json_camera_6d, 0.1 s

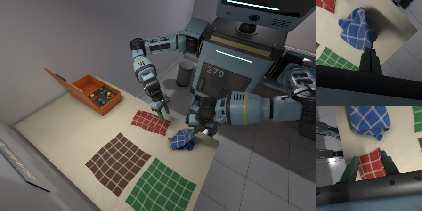R 41 57 857, 35 79 51, -54 61 -58, 51. L 199 138 768, -6 63 78, 99 14 -4, 2. Base. Camera 831, 6 -67 -74
{"right": {"position": [0.041, 0.057, 0.857], "rotation": [0.764, 0.072, -0.641, -0.541, 0.612, -0.577], "gripper": 0.051}, "left": {"position": [0.199, 0.138, 0.768], "rotation": [0.134, -0.766, 0.629, 0.989, 0.140, -0.042], "gripper": 0.002}, "base": [0.000, 0.000, 0.000]}

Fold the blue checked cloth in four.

{"right": {"position": [0.043, 0.058, 0.850], "rotation": [0.741, 0.018, -0.671, -0.540, 0.610, -0.580], "gripper": 0.051}, "left": {"position": [0.205, 0.115, 0.739], "rotation": [-0.003, -0.797, 0.604, 0.998, 0.036, 0.052], "gripper": 0.000}, "base": [0.000, 0.000, 0.000]}
